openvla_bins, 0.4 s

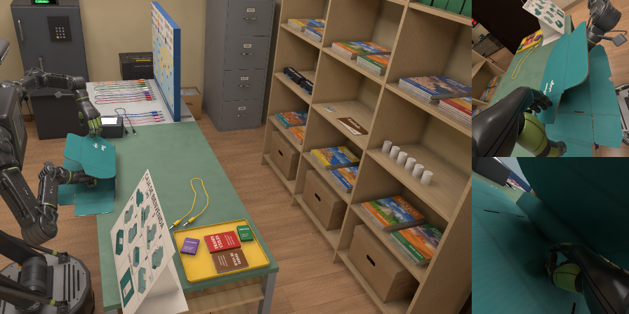R -636 135 1733, 19 68 70, 74 -57 36, 0, tips 32 79 94, 29 114 120, 6 40 64, -10 37 59, -22 37 54. L -697 -123 1838, -15 85 50, -75 -43 51, 70, tips 15 -5 124, 21 -89 126, 4 -89 125, -12 -90 122, -27 -90 109. Base. Camera 1899, 7 -85 -52

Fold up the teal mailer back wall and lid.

128 129 129 131 130 123 1 128 128 128 128 126 128 128 128 128 128 128 128 128 128 128 109 150 139 125 150 142 182 128 128 128 128 128 127 128 128 128 128 128 128 128 128 128 128 128 128
